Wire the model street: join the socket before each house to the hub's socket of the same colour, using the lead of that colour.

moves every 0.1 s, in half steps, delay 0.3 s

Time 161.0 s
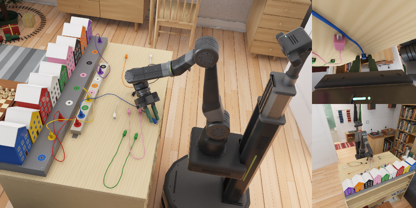C544 R521774500541564435585500553024e568679513

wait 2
R502486500500500502500
R501466498503500503500
R497436497512498509500
R488414491526494516500
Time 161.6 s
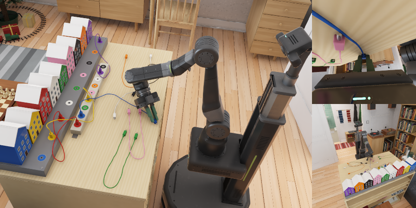C544 R521773500541564435585500553012e568679513

R463410474544490529500
R434424456557484540500
R409454443560478546500
R395480436554474547500
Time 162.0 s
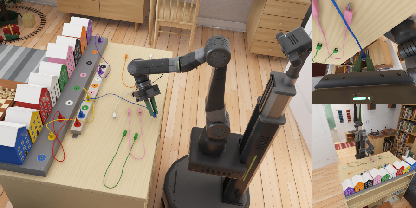C544 R519759498536576446583500555012e578676510

R390498433548470546500
R389502436544466547500
R389504436538464547500
R389504436531464546500
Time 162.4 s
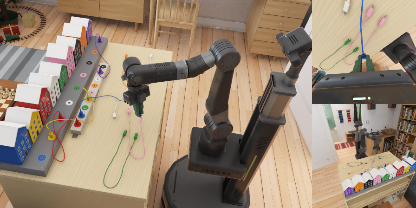C544 R499750486512598487572500569012e584675504

R389506436526466543500
R389504436522466540500
R387504438517464537500
R387504440514464534500
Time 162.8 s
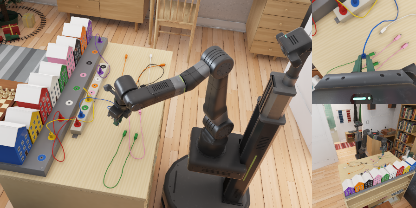C544 R476750472479597513553500585012e575677494

R387504440511464528500
R389504437506464525500
R387504438503466522500
R387504440502470518500
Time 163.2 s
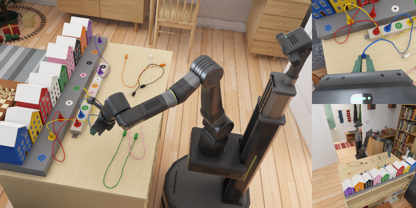C544 R452751458452586515530500596012e565682485

R386508442501478512500
R389512446500484508500
R401522455501488504500
R419530470
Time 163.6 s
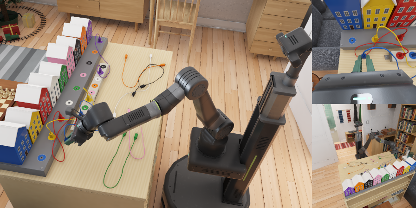C544 R428751443438578504507500600012e551691477

R448530487
R473522498
R493510504
R499504504
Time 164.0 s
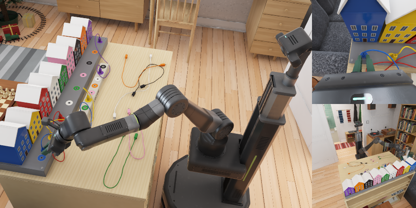C544 R409755434436577500500500600012e534707468

hold
hold
hold
hold
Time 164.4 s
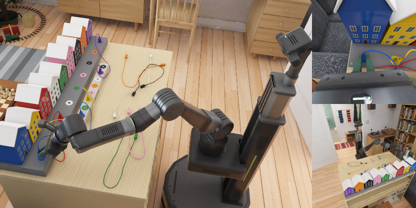C544 R407758434436577500500500600012e530711466

hold
hold
R503496503
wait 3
R502502501
R504506501
R504510501
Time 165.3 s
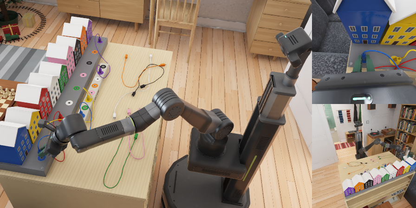C544 R407758434436577500500500600012e530711467

R502510501
R500514502
R502520501
R503524503
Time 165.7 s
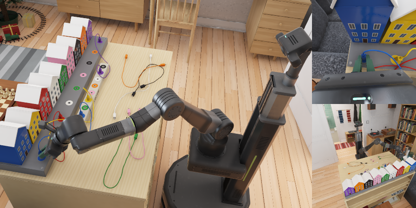C544 R407760434436577500500500600012e531711467

R503528503
R503524503
R502520501
R502508501
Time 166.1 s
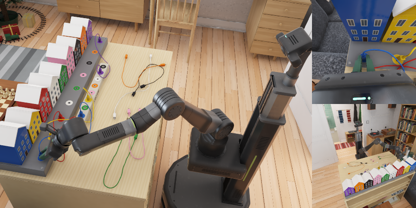C544 R407762434435576500500500600012e531710467

R502498501
R503494503
hold
hold
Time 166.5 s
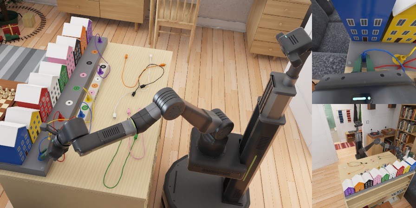C544 R407762434435576500500500600012e531710467

R503496503500500500512
hold
hold
hold
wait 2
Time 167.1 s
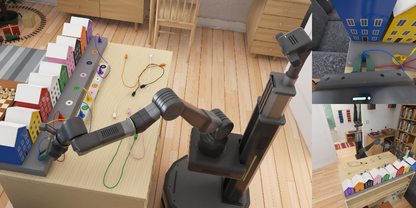C544 R407762434436577500500500600012e530711467

R506492501
R515482501
R531464503
R550446511
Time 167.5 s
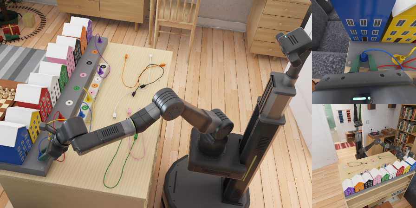C544 R407762434436577500500500600024e530711467

R563438533500498500500
R568444564500494500500
R563460594500490498500
R553478613501486494500
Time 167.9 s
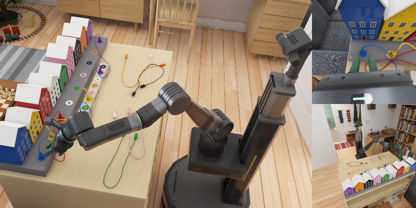C544 R414753436436576500500500600024e536705469

R544494619500482492500
R540498620500478492500
R540498620502472489500
R541498622503468487500
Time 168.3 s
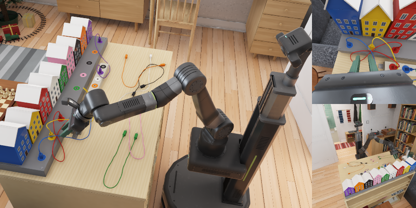C544 R426747456438578495491500600024e550690482

R541498622505468487500
R541498622507466484500
R540498620509466484500
R538496620510466481500
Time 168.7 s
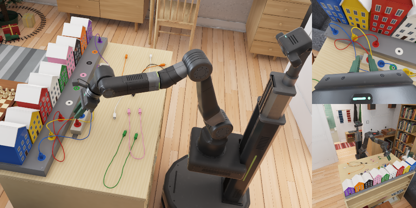C544 R435747482446583483471500596024e557683496

R540496620512464481500
R540498620514464480500
R540500620516466480500
R538500620520466479500
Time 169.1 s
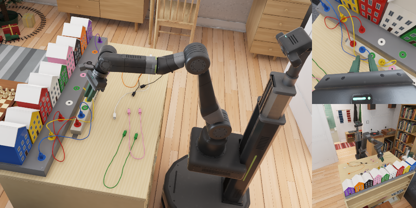C544 R443746507462590477448500585024e557683506

R538498620524466478500
R538498620526466478500
R538498620528466479500
R538498620532466480500
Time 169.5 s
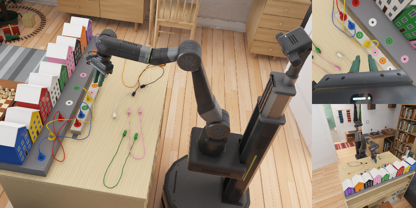C544 R451746533481596481428500569024e551686514

R538498620535466482500
R538500620537466481500
R538498620541466482500
R538498619544466486500
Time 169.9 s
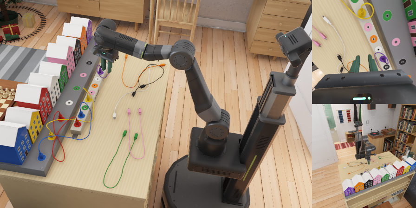C544 R459746559499600498413500549024e545690521

R536496619547468489500
R538496619549472491500
R535500617552476492500
R535510617554480494500
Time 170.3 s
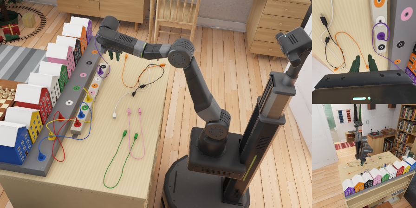C544 R467746584507596527403500525024e544691526

R530530610552484494500
R523554597549488497500
R513568575536492498500
R505568548522494499500
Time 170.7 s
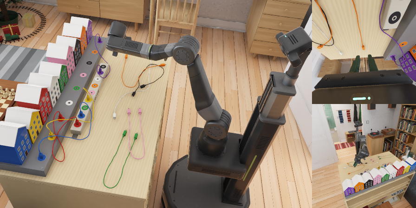C544 R475748610506580560400500510024e549689528

R500554527511496502500
R501532512
R501514504
R500504500
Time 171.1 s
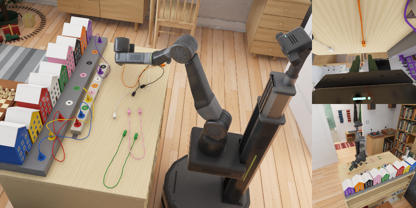C544 R478762624504565576400501505024e548691534

hold
hold
hold
hold
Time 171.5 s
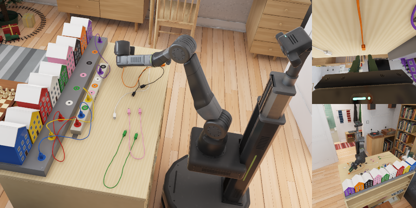C544 R478765626503565576400500504024e547692535

R501498496
R501498494
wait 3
R500506502
R501516506
R501528512
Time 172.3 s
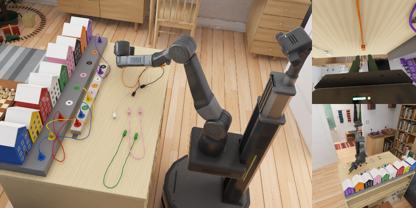C544 R478765625503565576400500504024e547692535

R501536514
R501532512
R502522508
R503508503
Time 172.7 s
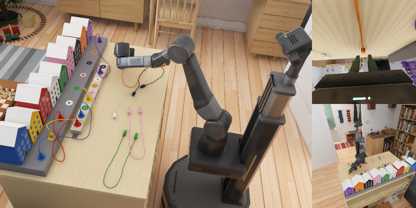C544 R477769627503565576400500504024e545693536

hold
hold
R502498500502498500476
hold
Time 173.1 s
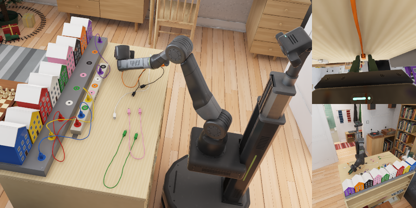C544 R478774629503565576400500504024e543695539

R501498498500500500500
hold
hold
hold
hold
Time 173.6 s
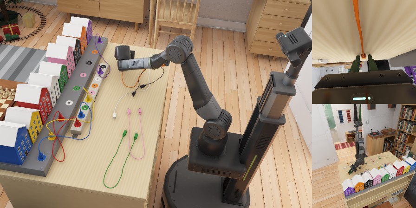C544 R478774629503564577400500503024e544695539

hold
R502484500
R501468498496502501500
R501444494476506502500
R496428484453512503500
R490428465436522509500
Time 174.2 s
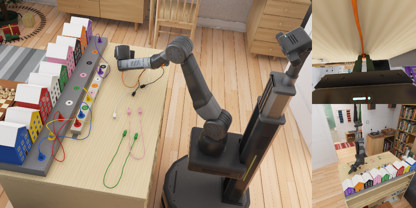C544 R478773629503564577400500504012e544695538

R481442443425530511500
R475462426424540518500
R473480418429550523500
R474492414436558527500
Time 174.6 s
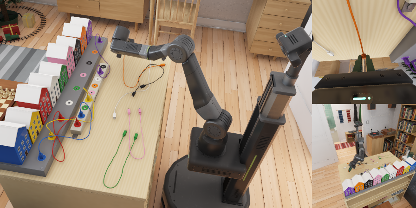C544 R477760626507584554401499513012e544695539

R473498410441562530500
R472500404448566535500
R471500400456570539500
R467500395465574543500
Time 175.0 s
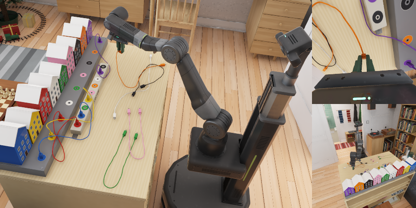C544 R470755609500600504411498546012e540701545

R466500391473576543500
R463500385482580539500
R463502383489580533500
R458506382494570526500
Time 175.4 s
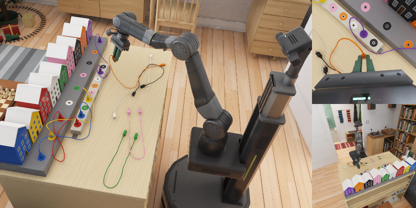C544 R463755589467592480445499583012e552690539

R454510390498556517500
R447520414500534510500
R446528443501516506500
R459526475499506502500
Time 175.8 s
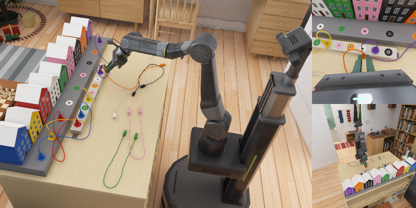C544 R455755565439579498497500600012e567680521

R478516493
R492506500
R500502500
hold
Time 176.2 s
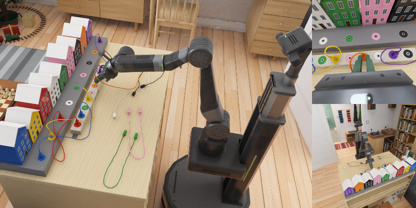C544 R444760552436577509514500599012e562681515

hold
hold
hold
hold
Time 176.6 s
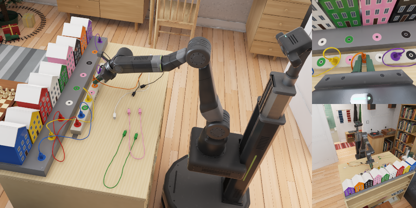C544 R443761552436576509514500599012e560682515

R502498501
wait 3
R502502500
R502506501
R502510501
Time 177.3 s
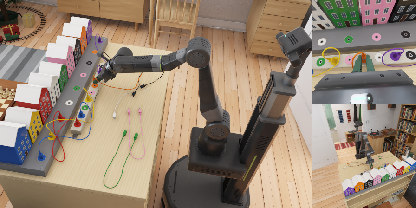C544 R443761552436576509514500599012e560682516

R502510500
R502514500
R504520499
R504528499
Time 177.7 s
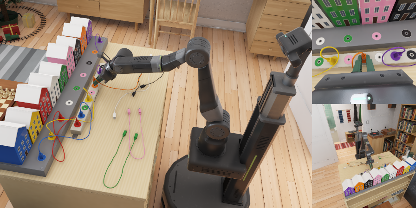C544 R443763552436576509514500599012e560682516

R502536500
hold
hold
R500510502
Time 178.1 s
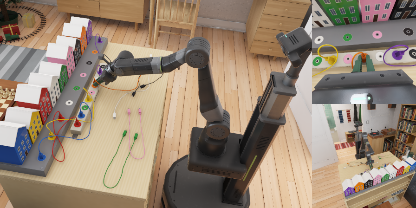C544 R443766552435575509514500599012e559682516

R500498502
R502496501
hold
hold
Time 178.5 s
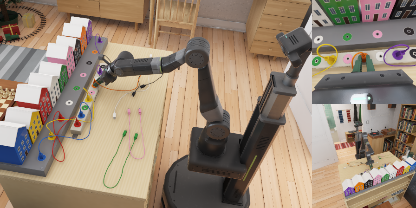C544 R443766552435576509514500599012e559682516

R502496501502502500512
hold
R502496501500500500500
hold
hold
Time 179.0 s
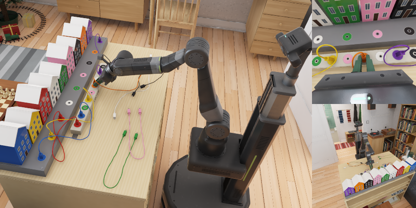C544 R443766552436577509514500599012e559682516

hold
R506496499
R514486497
R532470497500504498500
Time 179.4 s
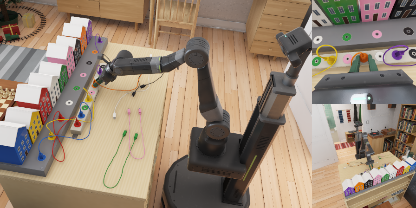C544 R443765552436577509514500599024e559682516

R554456496499510496500
R567454495498526490500
R571470498494550483500
R570484500490568476500
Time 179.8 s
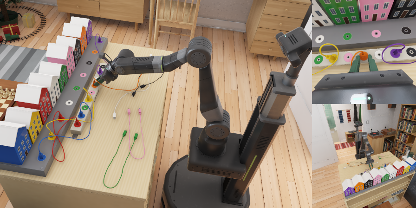C544 R446763552437577509515500599024e562681515

R566490501485576473500
R562494502479578470500
R558498503470578470500
R556500501465576471500
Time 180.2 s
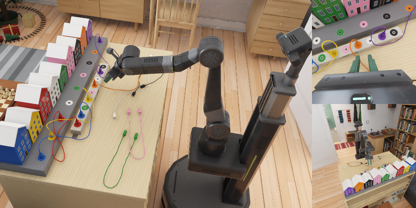C544 R460756551452584524546501589024e572677511

R556500501457572475500
R554498502450570479500
R552498502443568486500
R549502501439564492500
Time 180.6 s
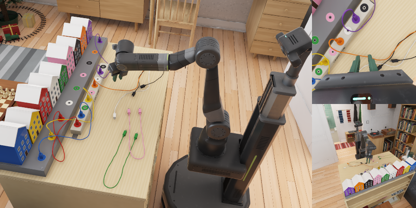C544 R471755552481595526583501556024e568679512

R549504501434558499500
R549508499431552506500
R546514495427542513500
R539522493428530517500
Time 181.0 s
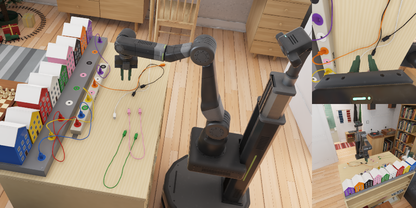C544 R484755552499599487600501502024e566680519

R524532490440516516500
R511534487456506514500
R501526487477502507500
R500516492492500502500
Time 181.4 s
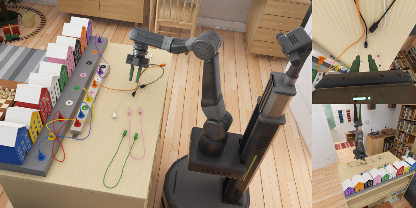C544 R493759551482579442596500470024e570680528

hold
hold
hold
R501506496
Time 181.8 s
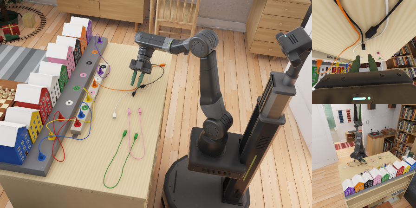C544 R494764550475564428595500467024e568682533

R500516490
R498530484
R496538482
R497534486
